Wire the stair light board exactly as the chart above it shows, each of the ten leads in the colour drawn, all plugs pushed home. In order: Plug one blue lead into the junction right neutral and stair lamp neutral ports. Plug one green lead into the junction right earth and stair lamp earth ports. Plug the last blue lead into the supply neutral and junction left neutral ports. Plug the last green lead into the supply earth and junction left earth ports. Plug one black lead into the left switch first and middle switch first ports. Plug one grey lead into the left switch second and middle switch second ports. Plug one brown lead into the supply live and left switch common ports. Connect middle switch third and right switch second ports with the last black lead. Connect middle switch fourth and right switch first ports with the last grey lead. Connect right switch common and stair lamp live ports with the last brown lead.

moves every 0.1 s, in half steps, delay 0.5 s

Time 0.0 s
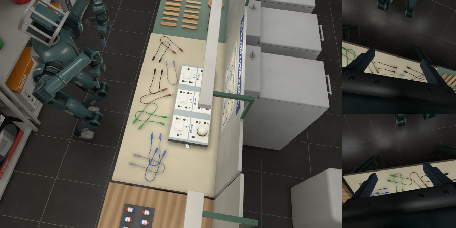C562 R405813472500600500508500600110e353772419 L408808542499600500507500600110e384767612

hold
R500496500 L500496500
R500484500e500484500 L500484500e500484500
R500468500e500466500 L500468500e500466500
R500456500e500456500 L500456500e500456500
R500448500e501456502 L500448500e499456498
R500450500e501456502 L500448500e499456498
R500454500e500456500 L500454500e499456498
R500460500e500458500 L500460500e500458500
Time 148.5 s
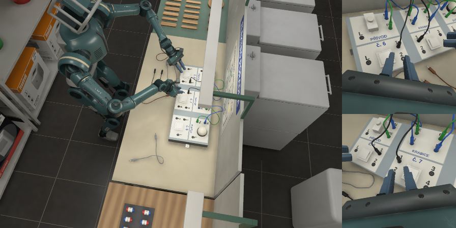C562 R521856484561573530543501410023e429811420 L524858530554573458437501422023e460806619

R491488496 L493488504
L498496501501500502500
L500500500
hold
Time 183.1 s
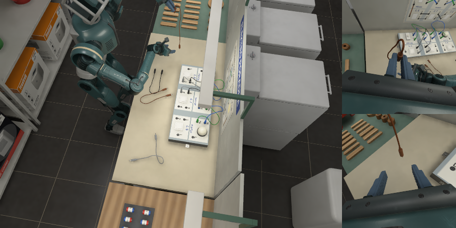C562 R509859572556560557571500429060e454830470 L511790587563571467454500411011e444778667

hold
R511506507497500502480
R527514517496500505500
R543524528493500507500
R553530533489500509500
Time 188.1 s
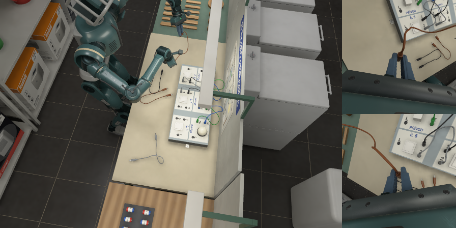C562 R519840522533587536540522411011e458809442 L528839581520588456435479427011e462790659

hold
hold
hold
hold
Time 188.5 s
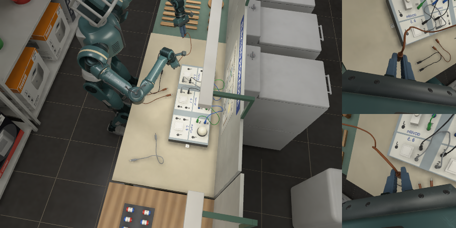C562 R519839522534587536540522411011e460809441 L528839581521587456435479427011e463790658

R503500505502502499500 L509502492502504499500
R505502511503506498500 L523504484503508498500
R509504518508512498500 L541508470505514497500
R512504523510516496500 L556510461507520496500
R516504530513520494500 L572512449509526495500
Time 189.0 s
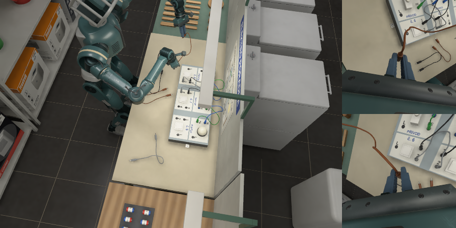C562 R519839522534587536540522411011e460809441 L528839581521587456435479427011e463790658

R519508538514522492500 L583516440509530492500
R522516540510522489500 L581524436507530489500
R526524538506518487500 L570532438503526486500
R527536537502514485500 L557542444500522484500
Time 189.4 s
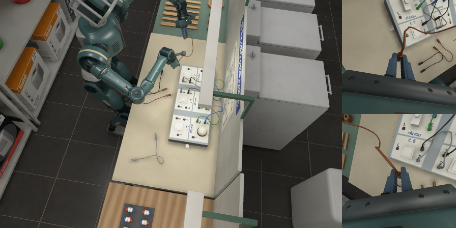C562 R520840525537585537534525409011e461811443 L534840577518588457429482432011e472790650

R529548536496510482500 L543552448496520482500
R529560532489508481500 L528562457487516480500
R528566527484504482500 L517568466480510479500
R526566519478502483500 L509566473475506482500
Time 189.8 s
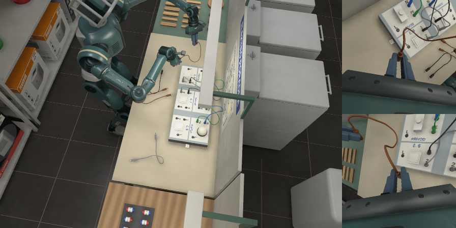C562 R525843534550578536521530407011e463815449 L553846563514590458413490451011e485793631

R523560514476500484500 L507560477476504487500
R520550509478500488500e510506539 L509550480478500490500
R519538505481500493500 L507540481481500493500
R518524503488500496500 L507526481488500496500
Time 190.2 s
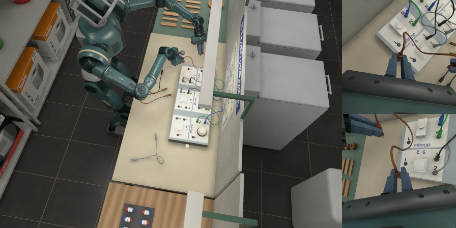C562 R532855541562573528518521404011e465821458 L559859553520583448407499463011e488803624

R518516503494500499500 L506514482493500497500
R515508502 L505506485
R508504502 L504502491
R504500502 L502500496
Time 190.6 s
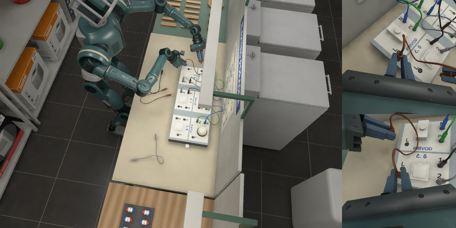C562 R536866543569571517519504402011e467824466 L561869548525573436407500464011e486814624

hold
hold
L500500500
hold
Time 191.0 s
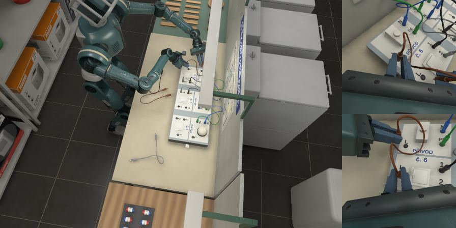C562 R540869544569571514519500402011e468824469 L562872545526569433407500464011e486817621

R504502500 L501502497497500499500
R507506500 L500506493496500500500
R510506501 L500508493496500500500
R511506503 L500508493496500500500
R509506504 L502506492494500499500
R508506502499500503500 L502506492494500499500
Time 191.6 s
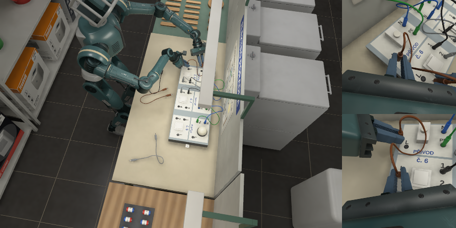C562 R540869544569571514519500402011e468824469 L562872545526569433407500464011e486817620

R508506502 L500506493494500499500
R506506501 L500508496
R500510500 L500508500
R500512500 L500508500
